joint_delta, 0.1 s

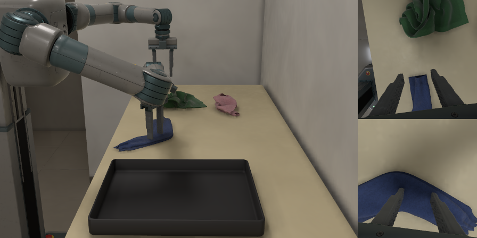R joints 68 3 -95 101 -113 88 -52, 445 106 31, 0 -1 -100, -49 -87 1, 60. L joints 81 75 -82 123 88 -91 142, 462 421 205, 0 0 -100, 100 8 0, 60. Torso joints 766. Base. Camera 587 -1516 653, -3 94 -33, 100 3 -1

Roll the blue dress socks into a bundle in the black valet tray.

R488500490490485487495500 B500500500
